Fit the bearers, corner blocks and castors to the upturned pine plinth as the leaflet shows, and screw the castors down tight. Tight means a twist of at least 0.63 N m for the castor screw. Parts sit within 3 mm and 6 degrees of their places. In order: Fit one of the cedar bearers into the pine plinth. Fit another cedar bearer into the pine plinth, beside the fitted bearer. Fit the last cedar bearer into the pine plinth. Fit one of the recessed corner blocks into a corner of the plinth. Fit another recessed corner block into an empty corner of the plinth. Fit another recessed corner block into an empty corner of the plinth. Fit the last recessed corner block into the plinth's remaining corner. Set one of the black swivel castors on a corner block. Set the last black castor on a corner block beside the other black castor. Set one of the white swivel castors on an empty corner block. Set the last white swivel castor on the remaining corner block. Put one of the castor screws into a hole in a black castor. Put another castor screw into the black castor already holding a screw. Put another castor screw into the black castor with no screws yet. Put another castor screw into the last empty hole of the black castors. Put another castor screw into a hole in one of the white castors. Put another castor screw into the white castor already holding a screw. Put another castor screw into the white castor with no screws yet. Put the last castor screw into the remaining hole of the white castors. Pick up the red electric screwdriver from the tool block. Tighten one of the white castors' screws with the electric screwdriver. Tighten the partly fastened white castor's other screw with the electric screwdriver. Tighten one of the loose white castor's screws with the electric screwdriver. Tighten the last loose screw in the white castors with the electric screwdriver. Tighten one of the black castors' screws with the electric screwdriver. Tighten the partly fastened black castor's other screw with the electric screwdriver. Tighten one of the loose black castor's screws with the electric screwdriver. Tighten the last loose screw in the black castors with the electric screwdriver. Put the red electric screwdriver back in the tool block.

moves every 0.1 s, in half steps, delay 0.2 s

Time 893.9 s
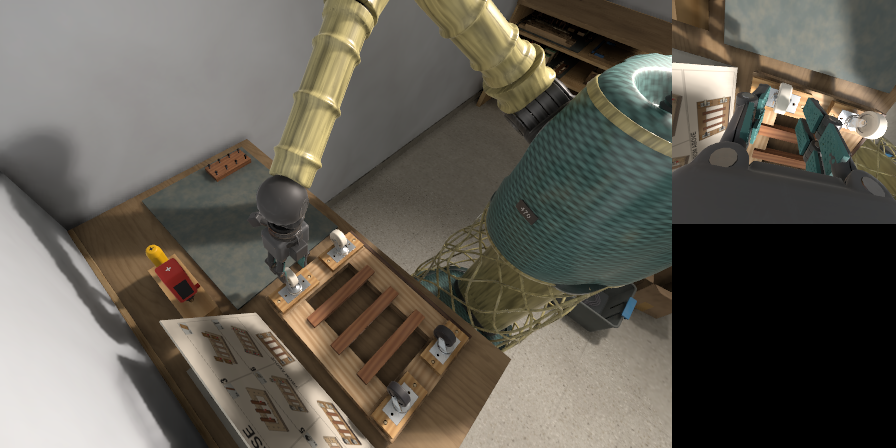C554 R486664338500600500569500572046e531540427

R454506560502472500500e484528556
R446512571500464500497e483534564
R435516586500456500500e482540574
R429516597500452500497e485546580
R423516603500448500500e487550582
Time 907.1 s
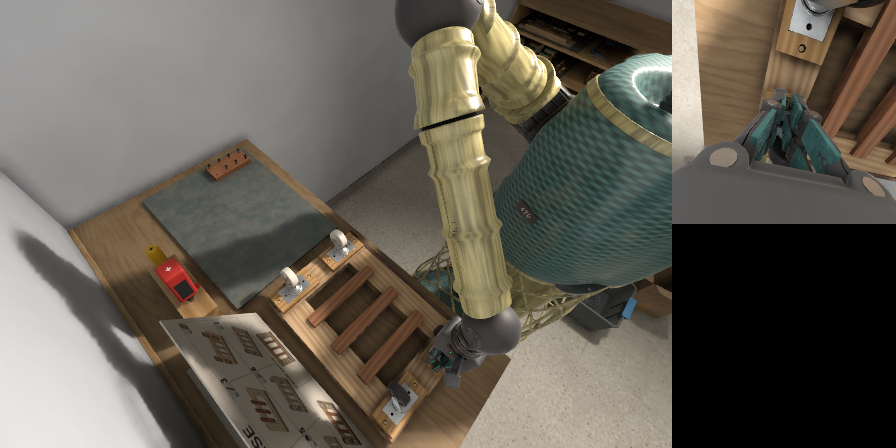C554 R573684291500600501431499572008e540547375

R500502500
hold
hold
R500500500500500500512
hold
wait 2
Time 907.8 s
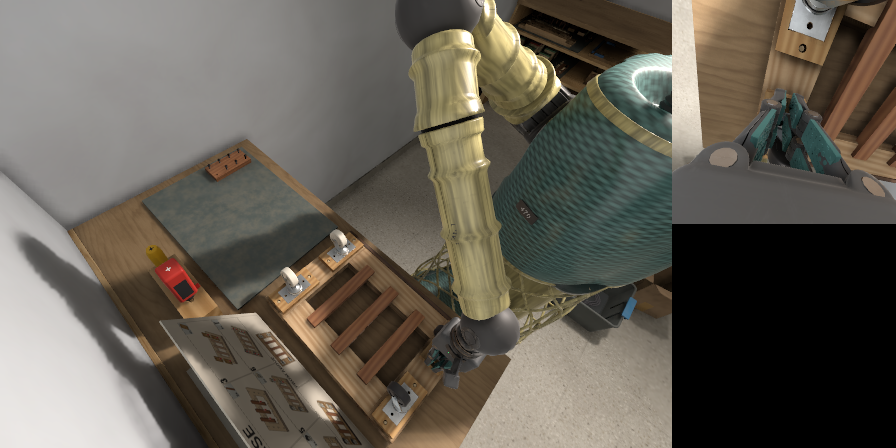C554 R572685291500600501431499572018e540547375

R500492500e497500506
R500480500e497494512
R498458502e501482524
R497434508e502470538
R488426517e500466554
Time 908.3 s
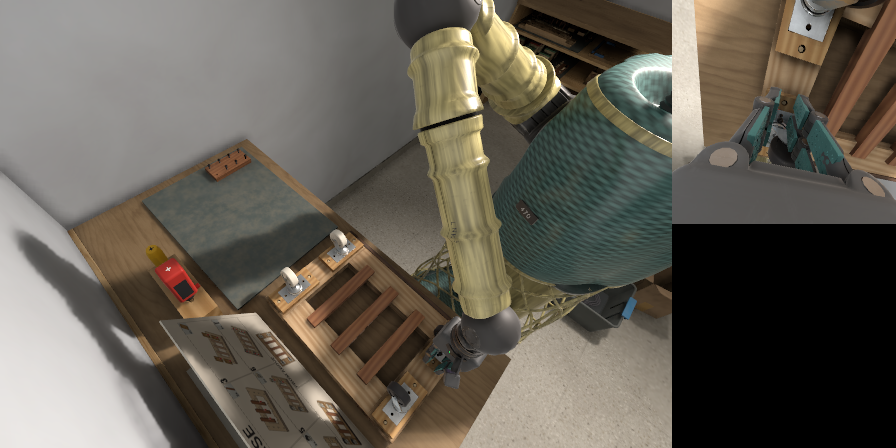C554 R572682291500600501431499572020e540545378

R475430531e495468565
R463450547e488476574
R451468562e483484580
R442488573e478496587
R431498584500498500500e475502597
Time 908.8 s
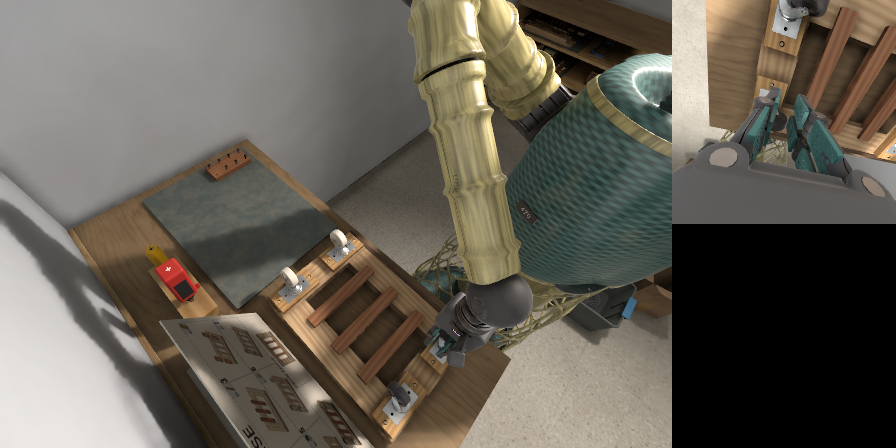C554 R566665300500600500431499572020e538538396

R424504595e476506605
R421504602e479508611
R419506604502500500503e483512615
R419506604e489516614
R417504602e493518616
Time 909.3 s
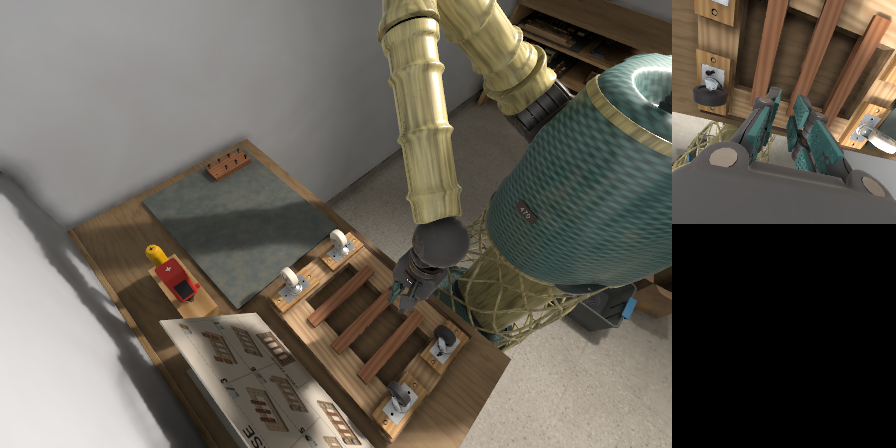C554 R547665324500600500430500572020e531540425

R417504602e499520613
R417506604e503522610
R419506604502498502500e508524608
R417504602e512526605
R419504602e515528599
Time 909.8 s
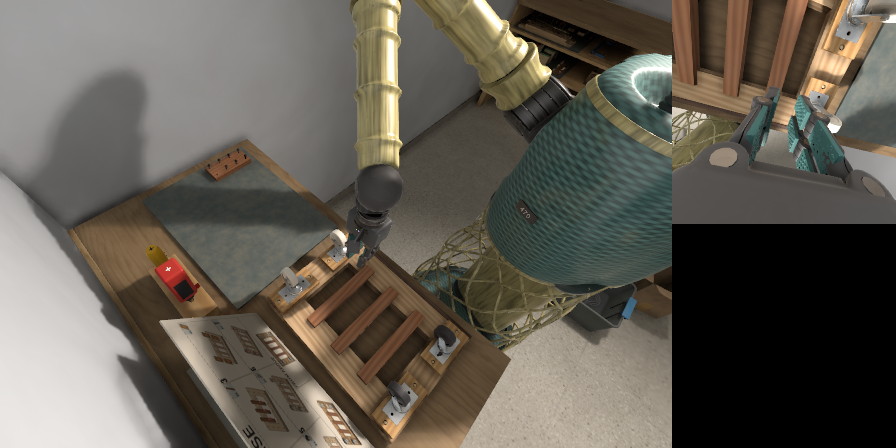C554 R524667352500600500430500571023e531546457

R415504602e519530596
R417506602e520532590
R417504604500500502503e524532586
R417504602e525530578
R415504604502498502500e522536570
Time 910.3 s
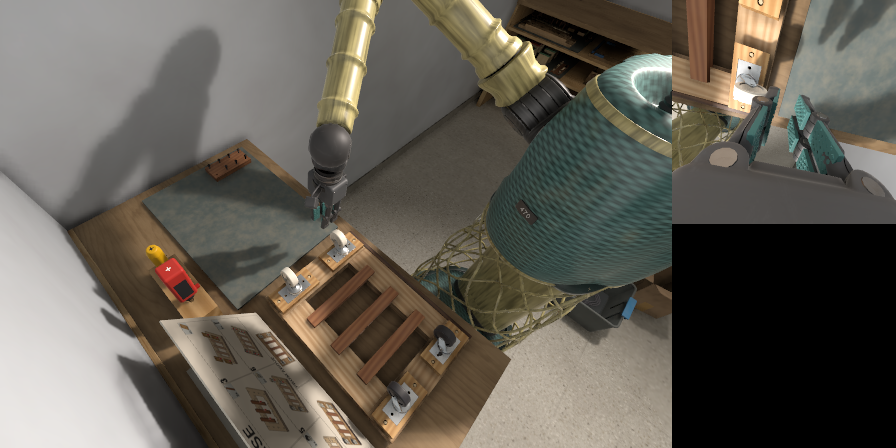C554 R501668382500600500429501571025e536555483

R417504602e521534562
R417504602e521532556
R417504602e520532550
R417504602e517530542
R417504602e514528535
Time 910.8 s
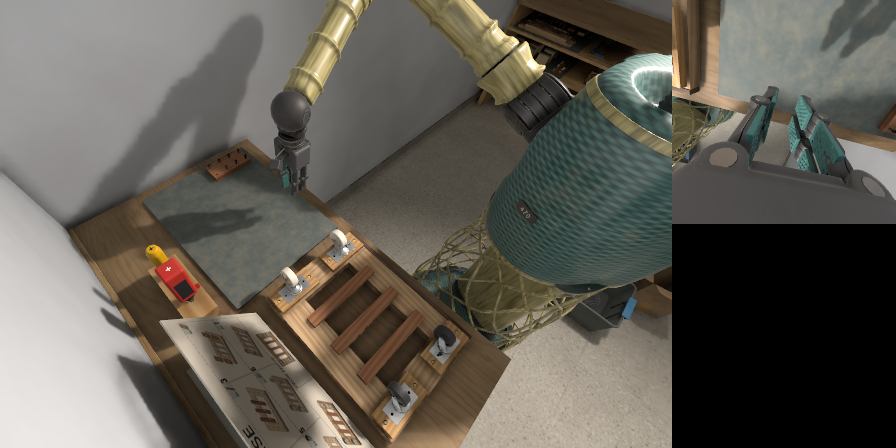C554 R480670408500600500429500570026e542565501

R419504598e509526527
R422504595e506524521
R429502587502498502500e502522514
R435502580e499520510
R443504569e496516504
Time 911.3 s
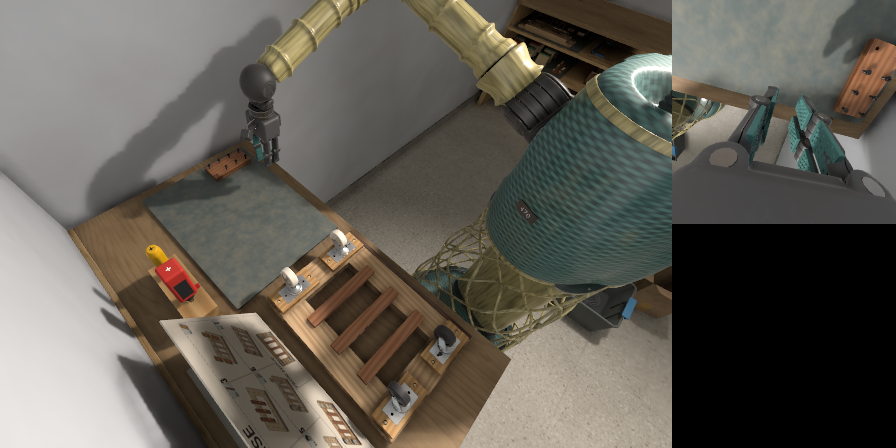C554 R459672434500600500429501570026e545572508

R450508558e494516501
R457514549
R466520540
R477528529
R486532516
